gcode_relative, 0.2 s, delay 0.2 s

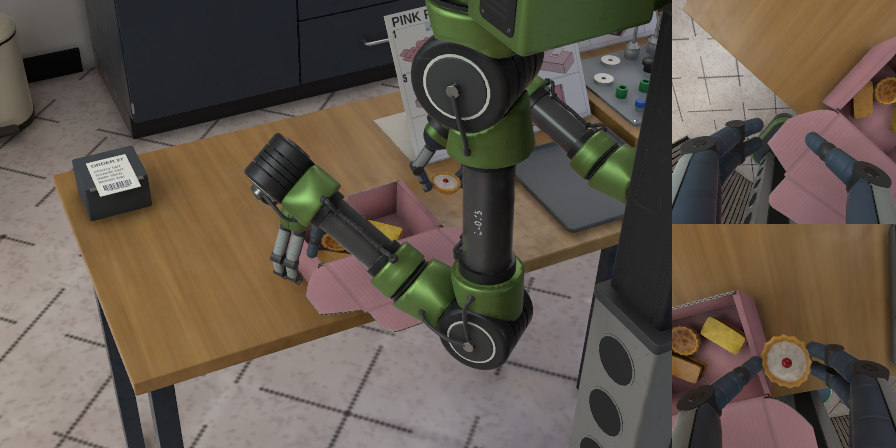R 495 -5 919, 10 -2 -99, -15 -99 0, 47, tips 0 -31 145, 12 32 147, -12 33 146. L 362 329 959, 6 4 -100, 57 -82 0, 45, tips 0 32 145, 12 -30 146, -12 -30 146. Base. Camera -792 810 2009, 71 -33 -62, -43 -90 -1

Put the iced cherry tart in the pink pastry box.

T1 G91 G1 X-7.7 Y35.2 Z-2.7 A1.2 B-0.1 C2.1 S31.6
T2 G91 G1 X0.0 Y0.0 Z0.0 A0.0 B0.0 C0.0 S44.9
